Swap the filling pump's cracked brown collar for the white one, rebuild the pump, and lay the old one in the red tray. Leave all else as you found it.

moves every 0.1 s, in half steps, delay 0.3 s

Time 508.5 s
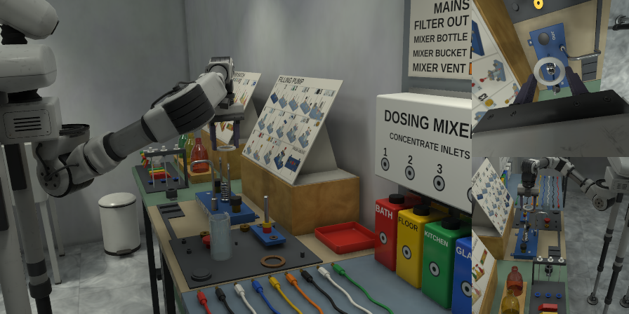C513 R488571586499600500404499470057e471529496

R500592517
R501594504
R499576498
R499550498
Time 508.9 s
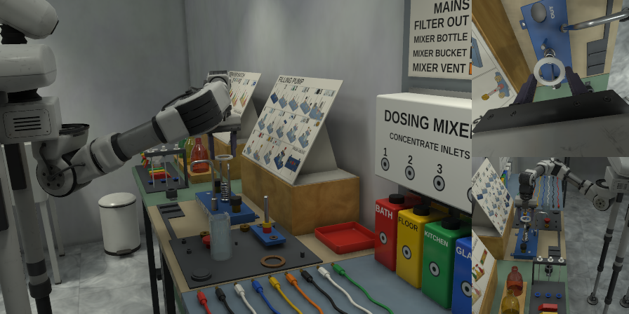C513 R485584598500600500404500470057e475533508

R500524500
R500508500
hold
hold
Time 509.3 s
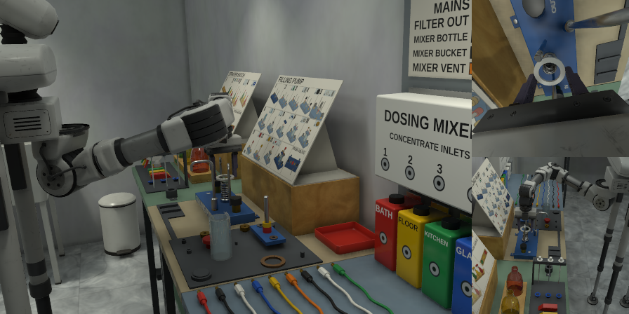C513 R485598598500600500404500470057e478540508

hold
hold
hold
R502522499
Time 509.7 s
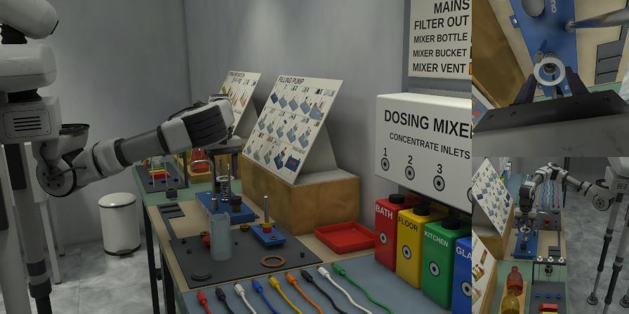C513 R485598598500600500404500470057e478540508

R501546497
R499560498
R500560500
R500548500
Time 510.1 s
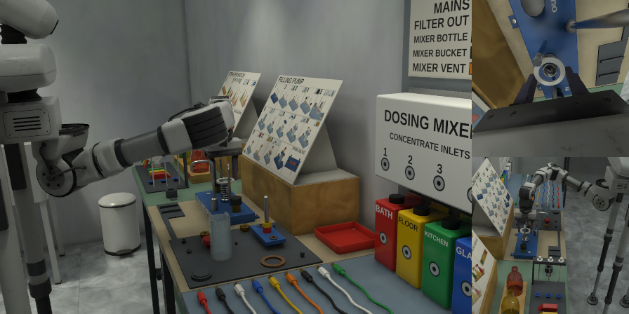C513 R485602598500600500404500470057e478541508

R500532500
R500524500
R500520500
hold
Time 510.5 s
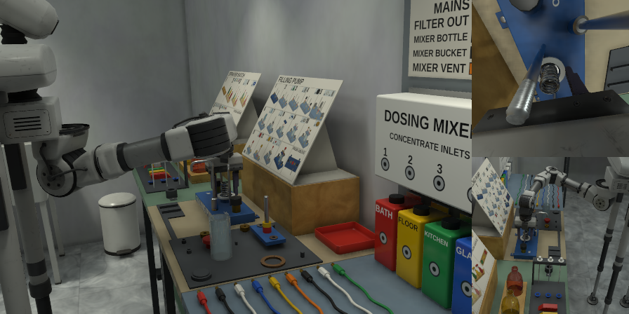C513 R485613598500600500405500470057e480547508

R500502500
hold
hold
R500502500500500500510
